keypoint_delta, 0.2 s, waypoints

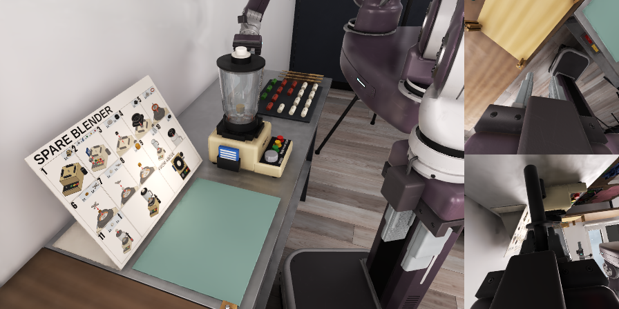R 36 432 1098, -15 58 -80, 98 0 -19, 25. L 203 322 261, 0 100 1, -19 -1 98, 32. Base. Camera 632, 0 58 81, 100 1 0

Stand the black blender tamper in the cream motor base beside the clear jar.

R490500430524500495476500505 L500500499500500501500501501 B500500500
